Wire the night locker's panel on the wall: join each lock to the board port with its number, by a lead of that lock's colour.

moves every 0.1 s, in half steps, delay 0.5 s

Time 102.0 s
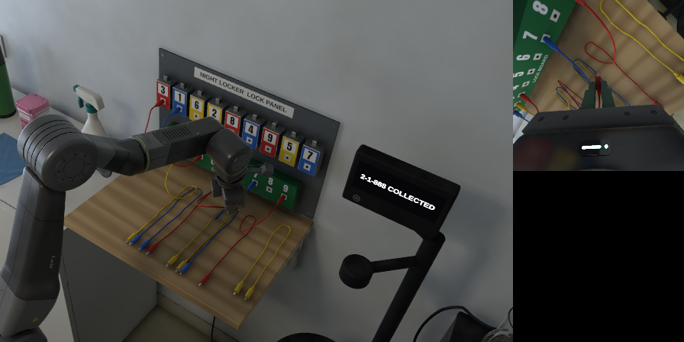C540 R515724479510596527535522409010e435637414

R517506525500494493500
R505502511501498497500
R499500503
hold
hold
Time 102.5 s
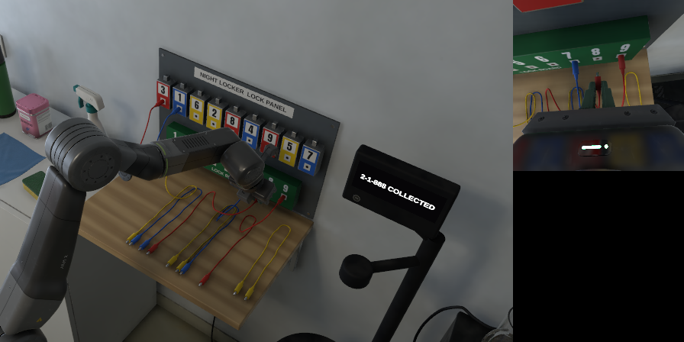C540 R532728493526586545586501448010e443642420

hold
R497498499
hold
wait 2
R503498501502500499500
R505496504503500498500
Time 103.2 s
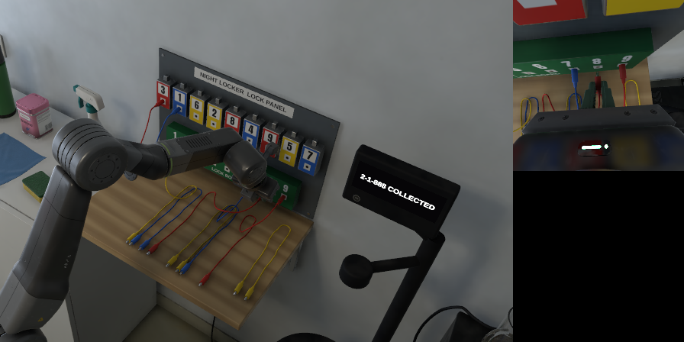C540 R534729496527585546586500450010e445644422

R506498506
R506498508
R505498511
R504496514
R507496514
R508496516
R509496518
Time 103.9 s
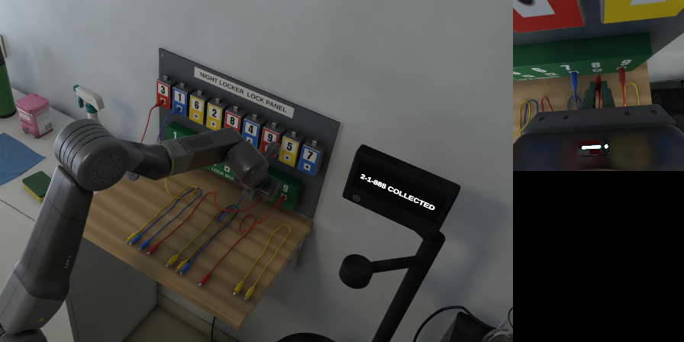C540 R535729497527584547586500450010e446644423

R508498516
hold
R507498514
hold
hold
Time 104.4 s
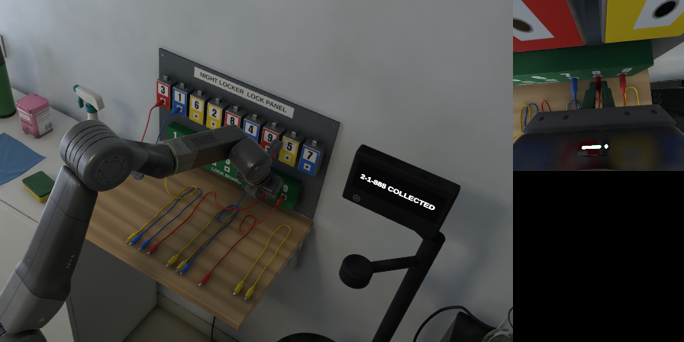C540 R536729500526585546586500450010e448646425

R502498506
R497498499505500497511
R496498498
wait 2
R495494496
R489476483500500500500
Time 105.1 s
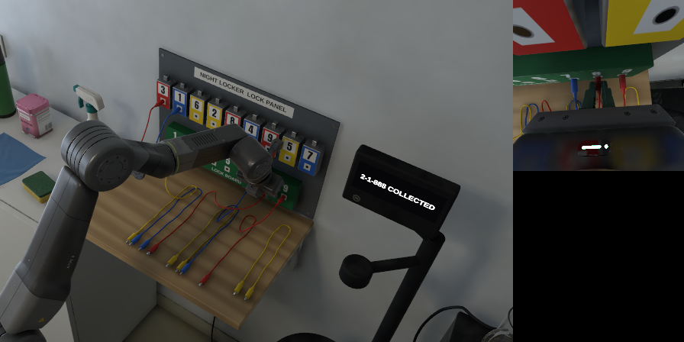C540 R536729500526585545586500450010e448647426

R477454470498500501500
R456432448493498504500
R436424430488498508500
R424422419485498510500
R417428416482498512479
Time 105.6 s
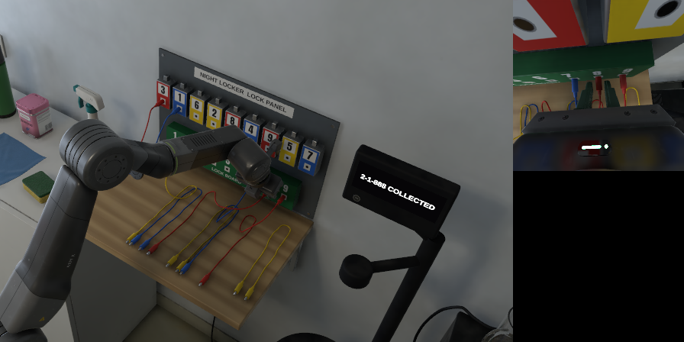C540 R536728499527584547586500450021e447645424

R412434415479498512500
R409440414479500512500
R412446419481502511500
R421452428481502511500
R441464443484502508500
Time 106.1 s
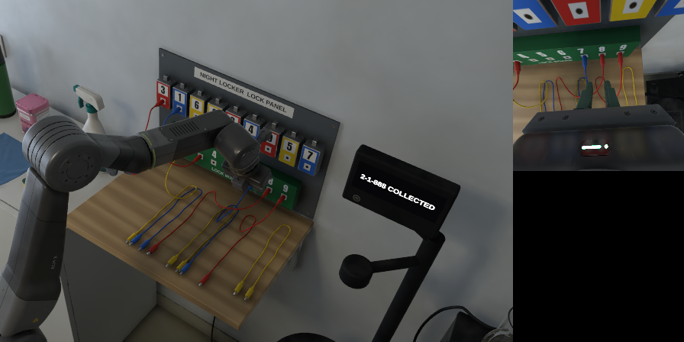C540 R522711483521589539587501451021e431635409

R460478462487502506500
R479490483
R492496496
hold
hold
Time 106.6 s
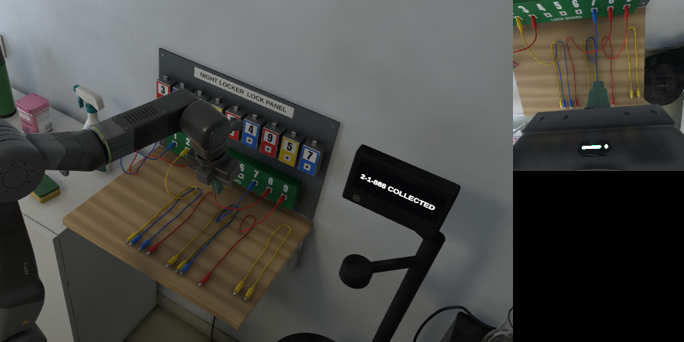C540 R502697464514596525587500450000e418630397

hold
hold
R499504496497522507500
R501508490494548513500
R503512486491572518500
R502516482487588521500
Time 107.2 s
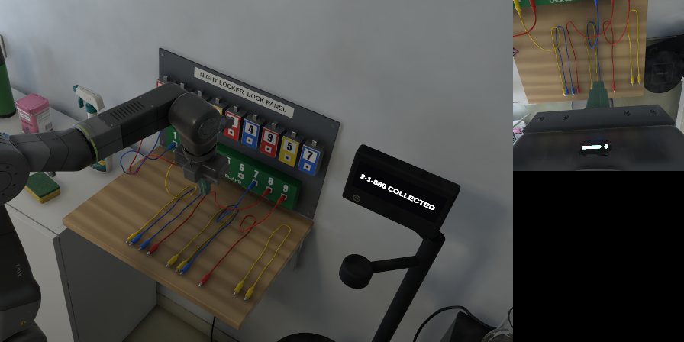C540 R497694459511597519586500450000e415630394

R504520481483596518500
R504520478481598515500
R504520478479600512500
R504522478478600507500
R504524478476598504500
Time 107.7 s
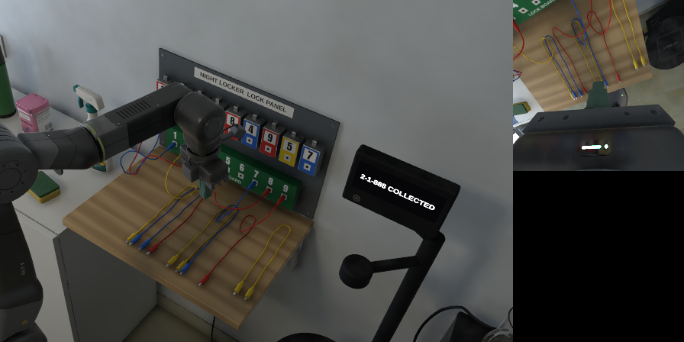C540 R497696457507599511560504420000e417630396

R504524478474598501500
R506526477471598496500
R505528475468596492500
R503530476468594488500
R504532478464594483500
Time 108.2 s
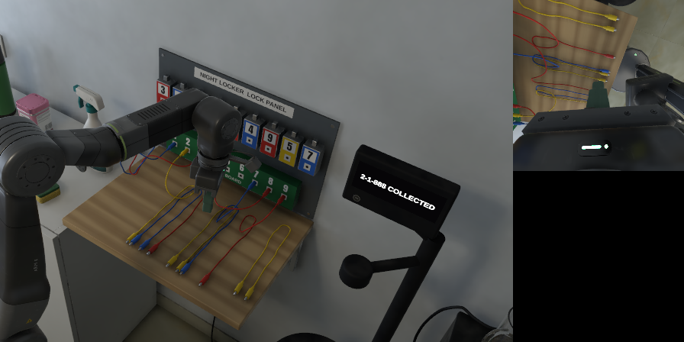C540 R499702451496599490474490404000e425632404

R503538479462594480500
R504544478461590478500
R504550481462584475500
R503556483464574476500
R499552488474550483500
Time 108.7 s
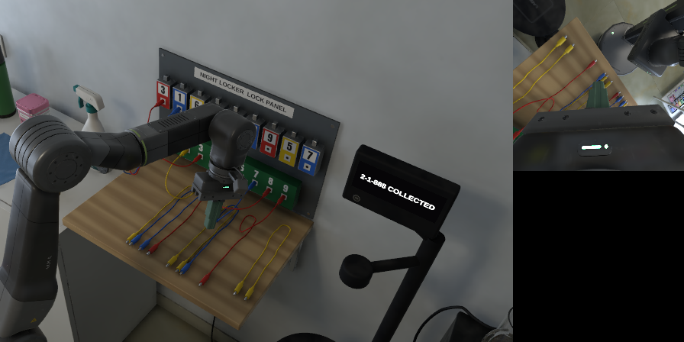C540 R500710445485595471410475465000e433636411

R498544494487524492521
R498528497
R499512498499502498500
hold
hold
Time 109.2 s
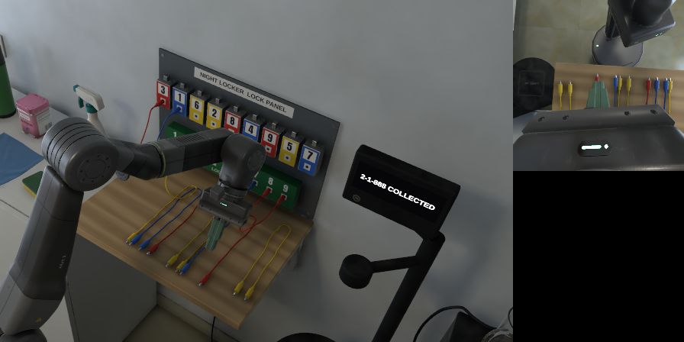C540 R502723440475586455410496543000e442641419

hold
hold
hold
R495522496
R494544492500502500500
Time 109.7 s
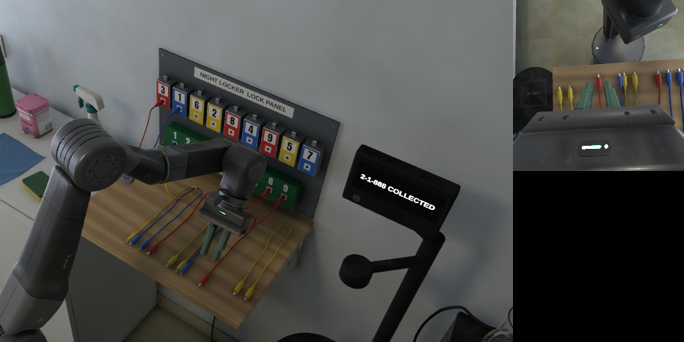C540 R502729440474585454413500549021e445644422

R493556490
R494552492
R494544492
R496536493
R497526495
R496518498
R496510498
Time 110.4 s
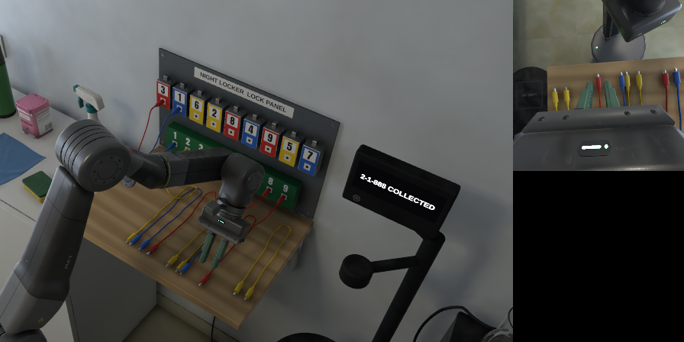C540 R501738439473585454413500549021e448645424

hold
R499500498
R499500498500502500479
hold
hold
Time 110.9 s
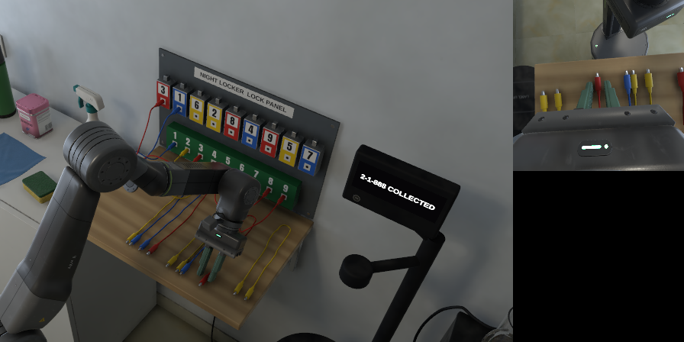C540 R501746438473585454413500550021e449647425

hold
hold
hold
hold
hold
R502470506506492501500
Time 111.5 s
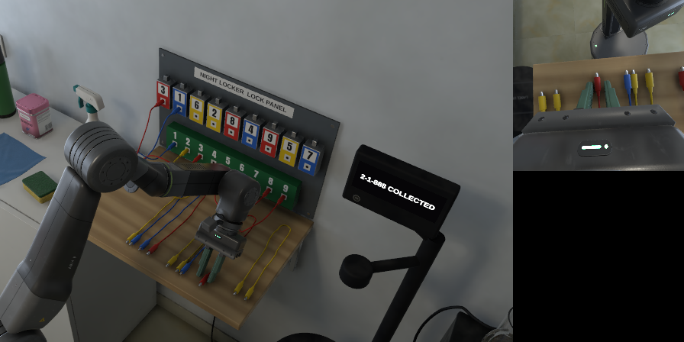C540 R501746438473585454414500550021e450647425

R506436516513480506500
R511410527527456511500
R514406536540432517500
R517414544544420516500
R518426545544414512500
R519438547542412508500
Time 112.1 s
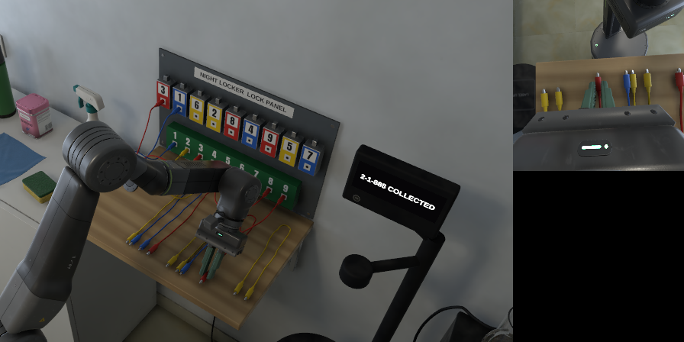C540 R502742439474586455411498546010e449646424

R518444548538410503500
R519450550535408498500
R519452550534408494500
R519456550531408489500
R519458550528406484500
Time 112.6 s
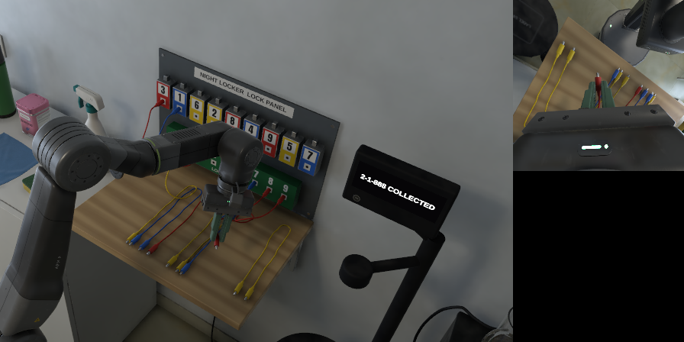C540 R506720449487596475404481478010e440640417

R519460554524406479500
R521464556522408476500
R523466557519408471500
R524466558517410464500
R527470562515412458500
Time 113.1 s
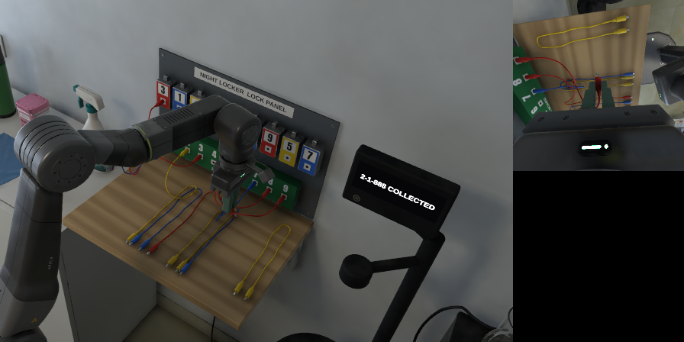C540 R512708463502600501455502411010e434637412

R528474568513414455500
R534480573508418454500
R536488575506428455500
R529498562504456471500
R520504544503482486500
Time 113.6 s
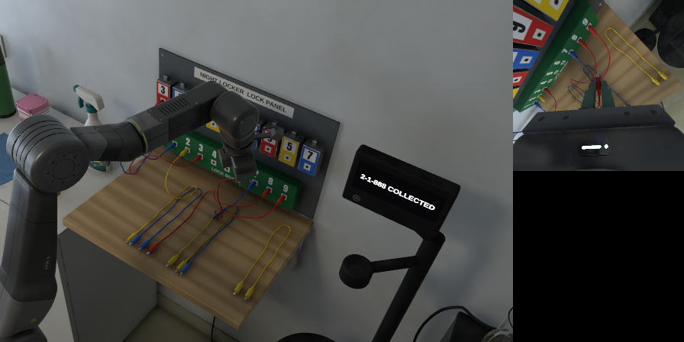C540 R518699479517595527539519410010e432636411

R511504524
R504502509501498497500
hold
R499498498500500500500
hold
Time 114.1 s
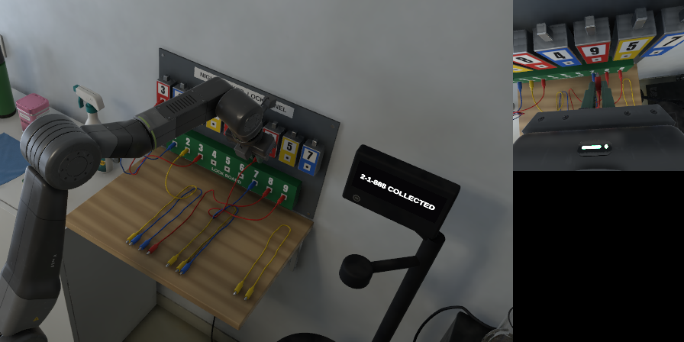C540 R527696497526585545586501448010e436638415

hold
hold
hold
hold
R501498502502500499500
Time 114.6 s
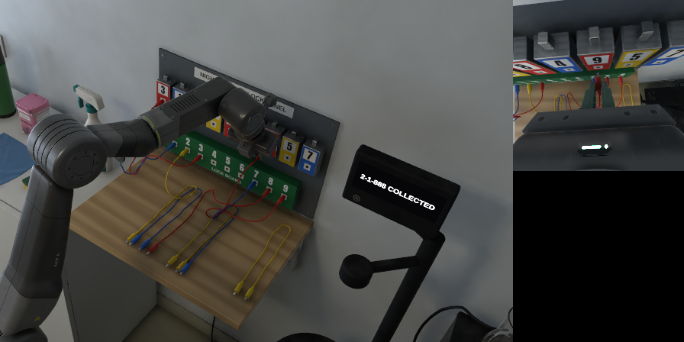C540 R529696499527585546586500450010e438639418

R503498505505500497500
R504498507
R503496508
R505498511
R504498514
R506498516
R508498519
R508498519
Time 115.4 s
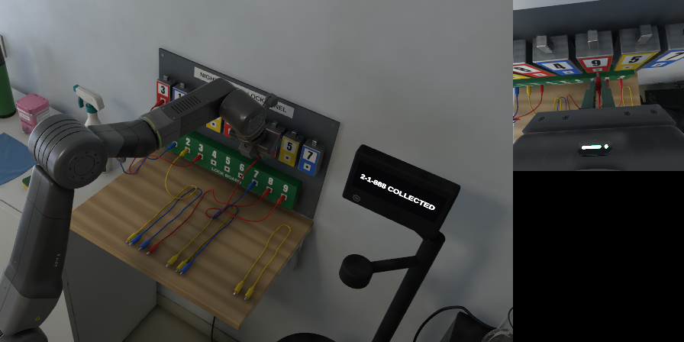C540 R530696500528584547586500450010e438640418

R509500521
hold
R506500513
hold
hold
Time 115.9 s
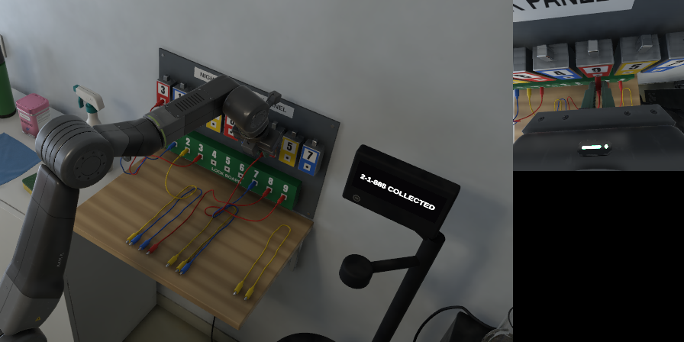C540 R531696502527585546586500450010e440641421

R501500504
R497500499503500498511
R496500498
hold
hold
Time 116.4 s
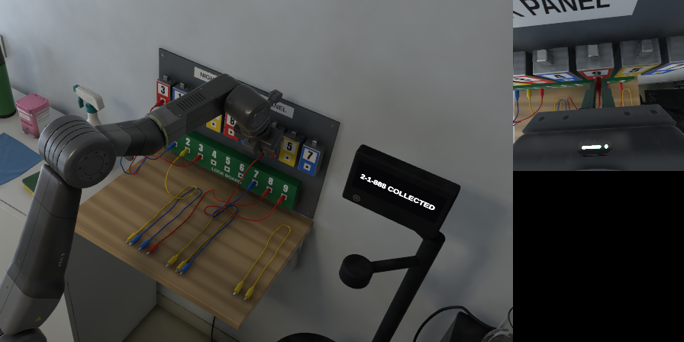C540 R531696503527585546586500450010e441642422

hold
hold
R494492494
R484476479
R468458459497500502500
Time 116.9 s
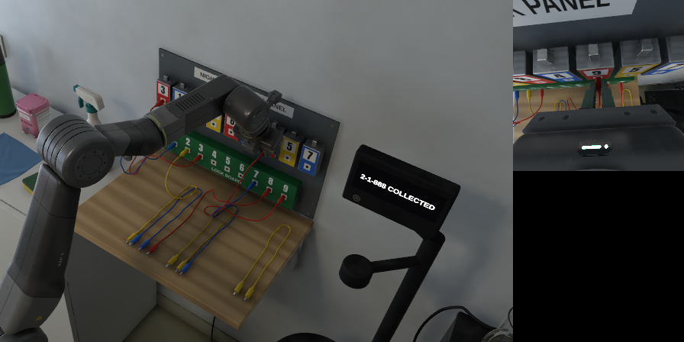C540 R531696503528584547586500450020e440641421

R439456427488500508500
R414468404482498512479
R397488393477498513500
R392508392476500514500
R395522400476500514500
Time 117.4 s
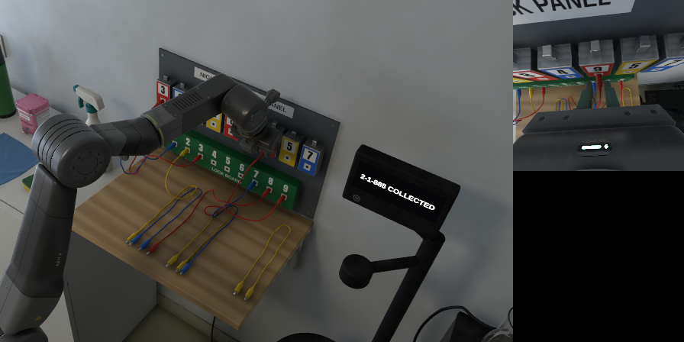C540 R529694500527584547586500450021e439640419

R405526407476500514500
R427522431479500512500
R450516454487500509500
R476508478492500506500
R490502492
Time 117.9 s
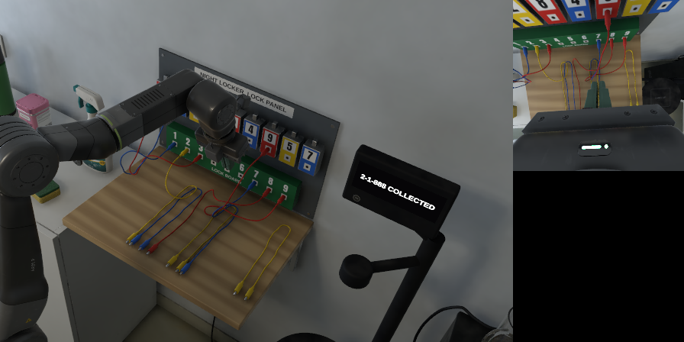C540 R506690475518593532587500450000e423632403

hold
hold
hold
R498504497497524507500
R497510492494548513500
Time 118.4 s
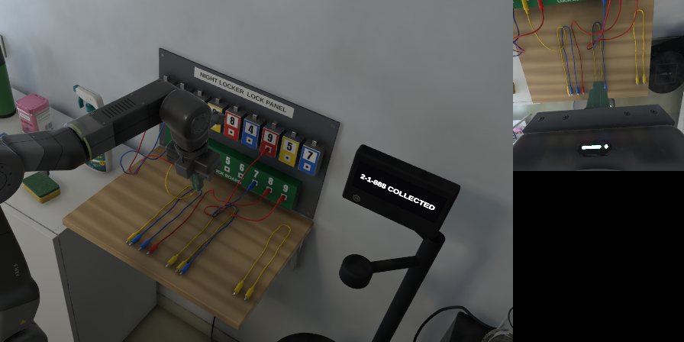C540 R492694462511597519587500450000e413630393

R498516489491572518500
R496520486487588521500
R494526484484596520500
R495528482482598517500
R495528482479598512500
R495528482477598508500
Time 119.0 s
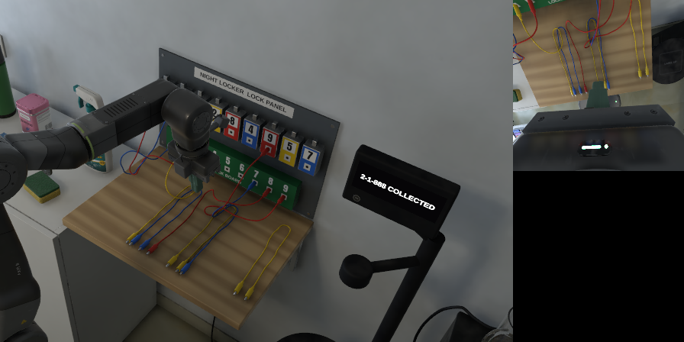C540 R492695461509598515577503436000e414630394

R495528482475598502500
R495530482473598499500
R495532482471596496500
R496534483468596492500
R495538482468594488500
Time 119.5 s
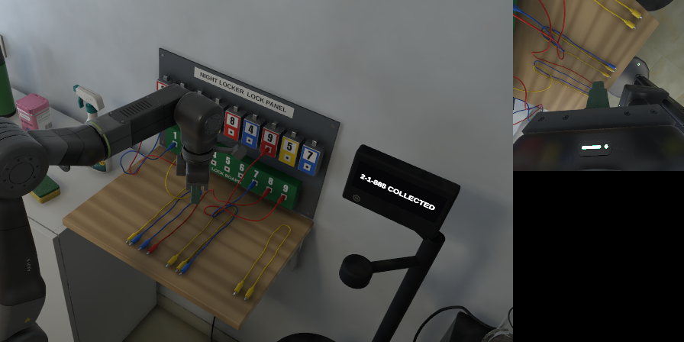C540 R491702457499600497501497400000e420631401

R495540482466594485500
R495544482462592480500
R496548483460590476500
R494556484462584475500
R496560486464574476500
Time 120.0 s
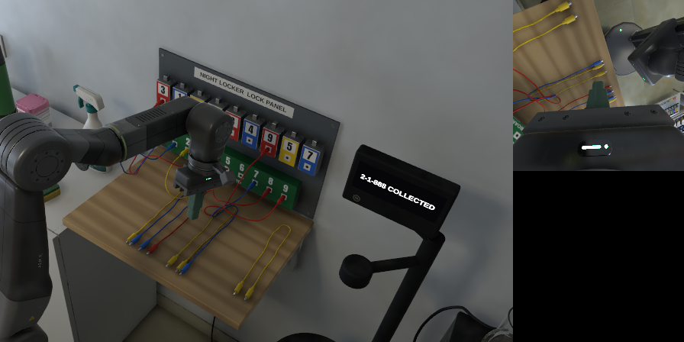C540 R490711452488597477423476440000e427634409

R498556489476548482500
R497546492489522491521
R497528495495508496500
R497512499
hold
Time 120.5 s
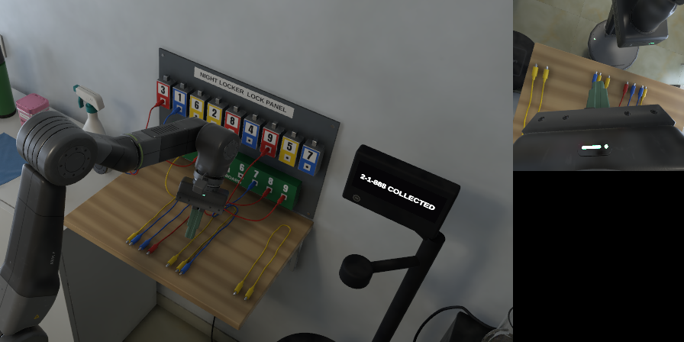C540 R489724448478588459404487524000e435639418

hold
hold
hold
hold
R493508486500500500492
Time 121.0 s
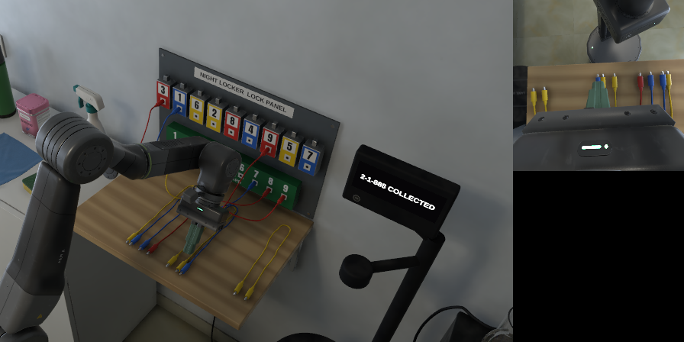C540 R489734447475585453412500547018e439642424

R488518474500502500500
R486520471
R487520473
R486520471500502500500
R486520471
R486520471500502500500
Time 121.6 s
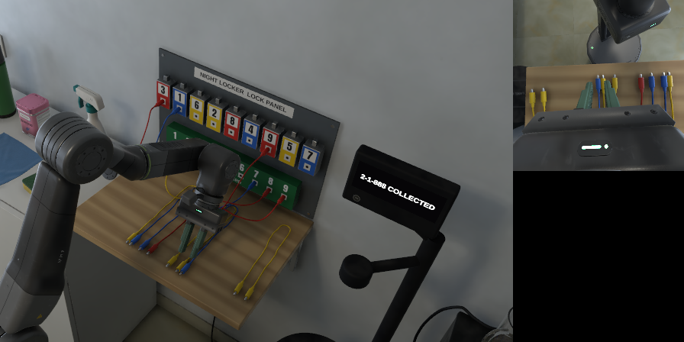C540 R488735445475585453412500547021e439642423

R488520474
R492520484
R496518498
R503512508
R506504513
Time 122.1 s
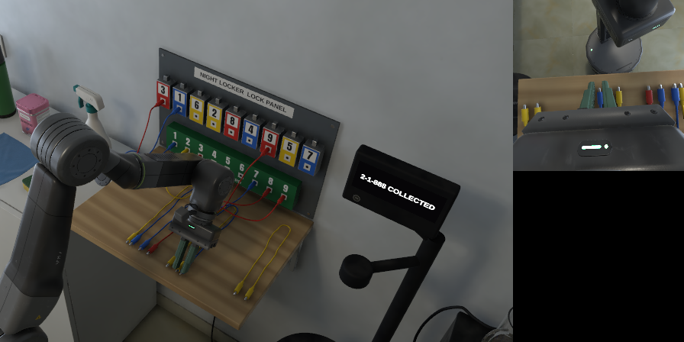C540 R485741438474585454413500548013e438640420

R507500514
R503498512
R503498508
R501500504499500498540
R500500500499500498540
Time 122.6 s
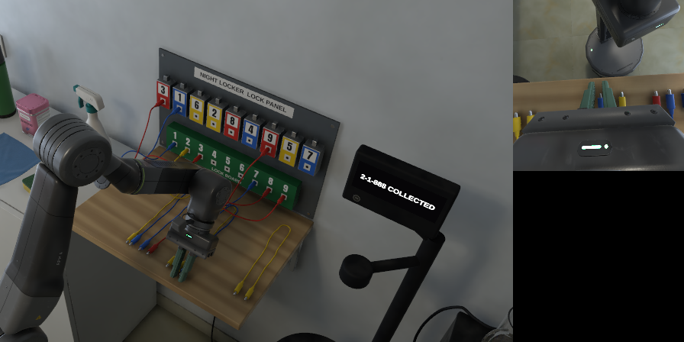C540 R485746437474585454413500549013e439641421

R499500498500500500540
R499498498500502500540
R497498499500500500540
R497498499500500500528
hold
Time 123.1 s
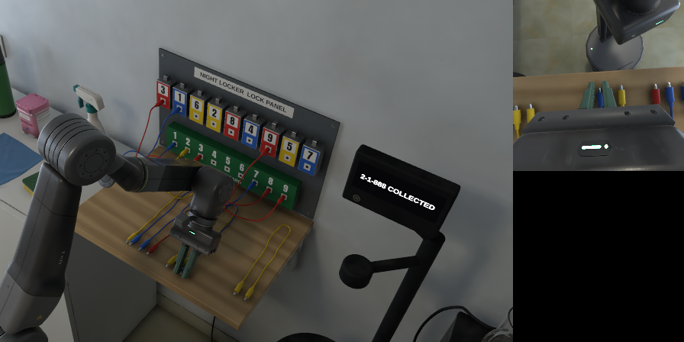C540 R486746439474585453413500549013e440642423

hold
hold
hold
hold
R493500497
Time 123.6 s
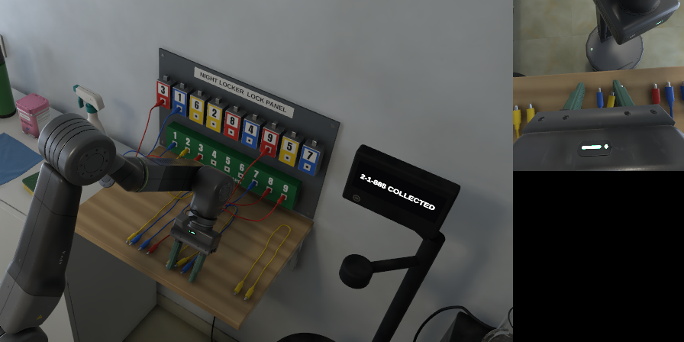C540 R486746439474584453413500549053e440642423

R491500497500500500461
hold
hold
hold
hold
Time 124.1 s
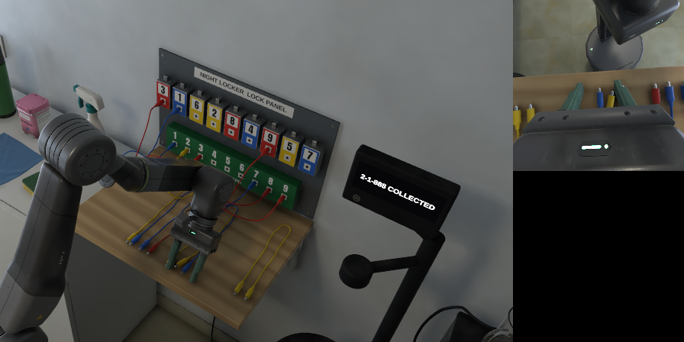C540 R486746439474584453413500549058e440642423

hold
R498498501
R504498509
R511500519
R513500527
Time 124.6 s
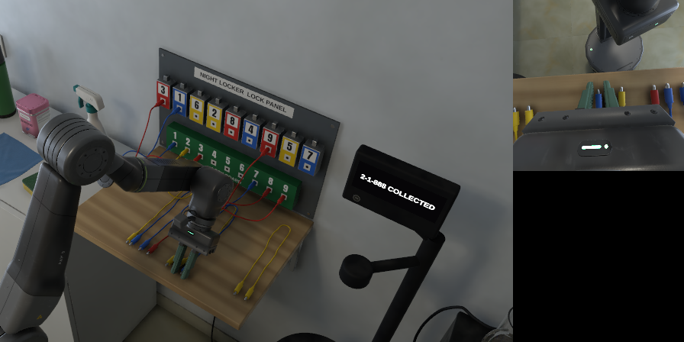C540 R485746438474584453413500549019e440642423

R513500527
R511502519
R505504511502500499500
hold
R499504503502500499481
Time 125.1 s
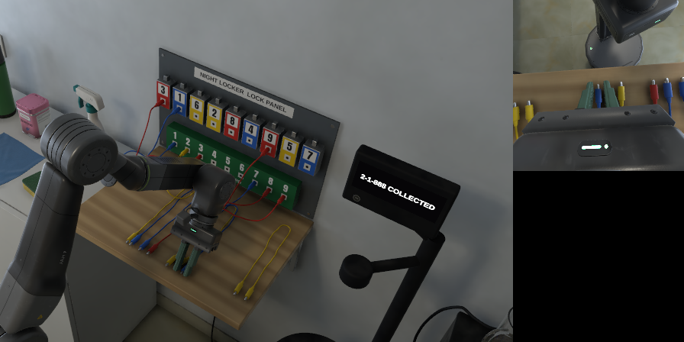C540 R487746441474584453413500549019e441643424

hold
hold
hold
hold
hold
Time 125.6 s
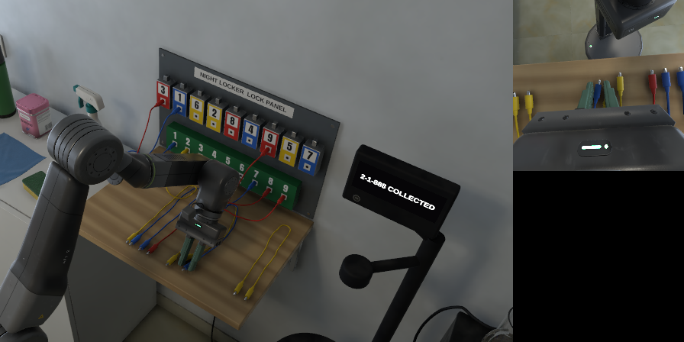C540 R489746445473584453413500549018e443645427

R501498497
R505496497
R510494493
R509496492
R507500493
R504504495
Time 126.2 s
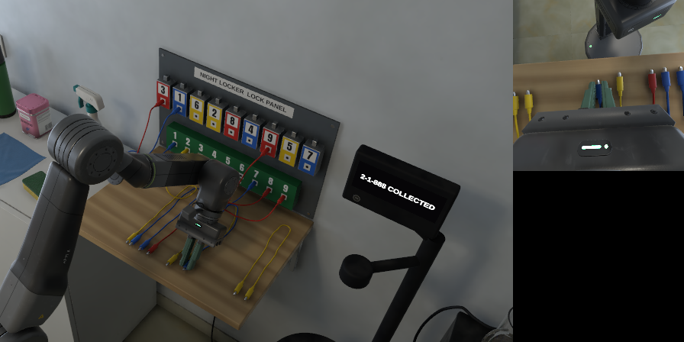C540 R489746445473584453413500549010e443645427

R501504497
R499502498500500500510
R499502498500500500508
hold
hold
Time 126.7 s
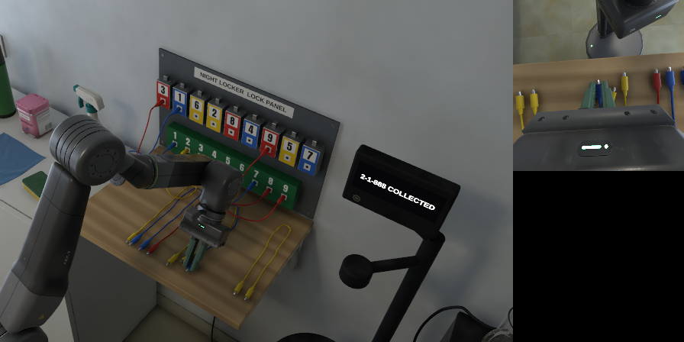C540 R491745444474585454413500549010e444645426

hold
hold
R497500499
R503500508
R507500517
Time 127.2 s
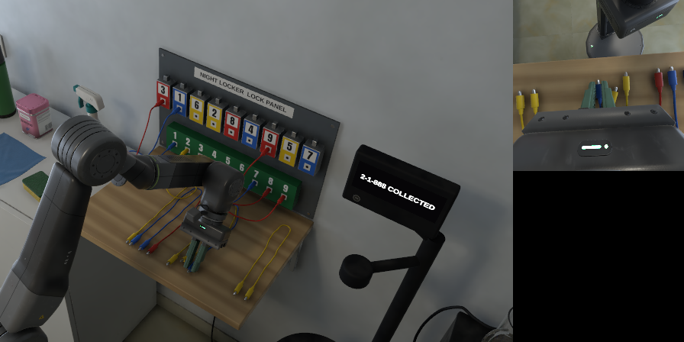C540 R491746444473585454413499549018e444645427

R506500516
R503500508
hold
hold
R498500501502500499481
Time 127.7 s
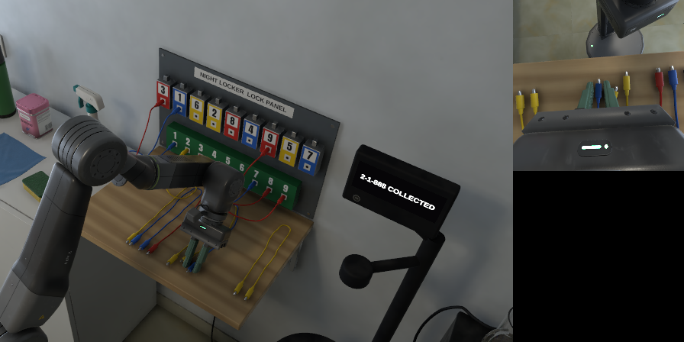C540 R492746444473585454413500549018e444645427

hold
hold
hold
hold
hold
hold
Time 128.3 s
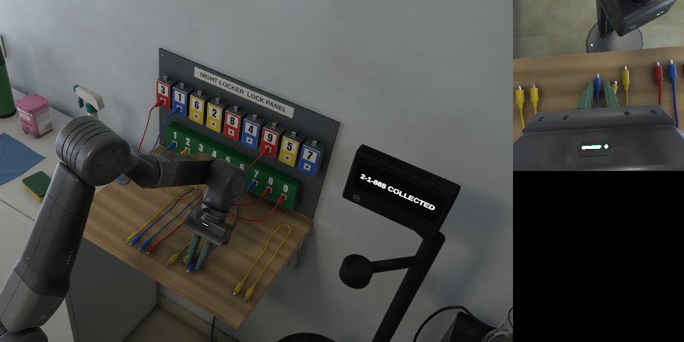C540 R493746446473584453413500549019e445646428

hold
R502468503507492503500
R511436509514480507500
R526410517529458514500
R536406522542436520500
R544414523549422520500
R547426524549416515500
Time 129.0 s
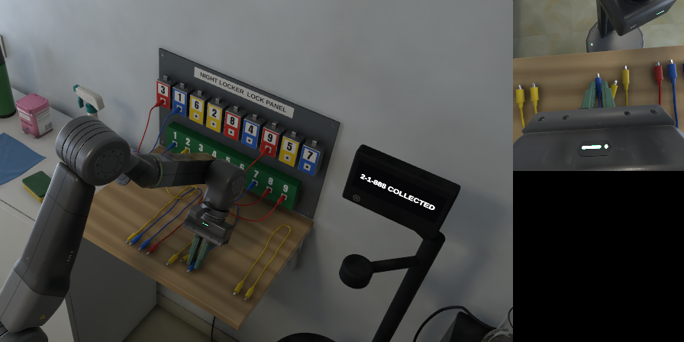C540 R493746447474585454413499549010e445646428

R550436524547414509500
R552444523545412503500
R554450524542410498500
R554452524540408492500
R553456525536408486500
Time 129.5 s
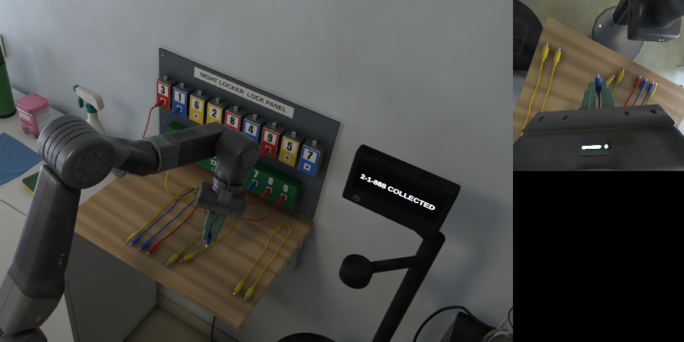C540 R503722453481595475404477487010e440640418

R554458527534408479500
R557462527530408473500
R559464528526410471500
R559464530522410464500
R561468534518412459500
